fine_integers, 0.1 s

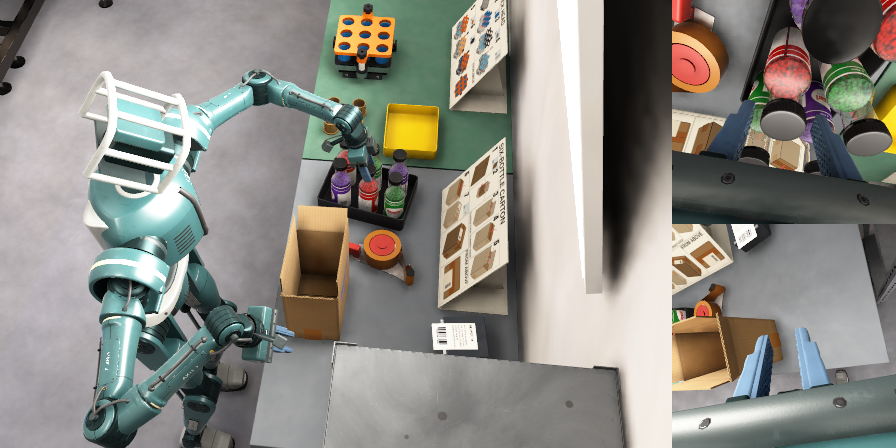R 410 -295 1222, 48 30 -82, 0 -94 -35, 24. L 534 359 1043, 28 -1 -96, 3 100 0, 56. Base. Camera 631 -1033 2703, -8 58 -81, 99 11 -2
40953,-29496,122220,-27105,1293,-6959,2367,53358,35851,104289,388,28596,-26,5556,0,0,0

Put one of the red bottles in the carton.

40944,-29508,122218,-27104,1293,-6961,2367,53263,35816,104290,391,28588,-30,1556,-27,2,0
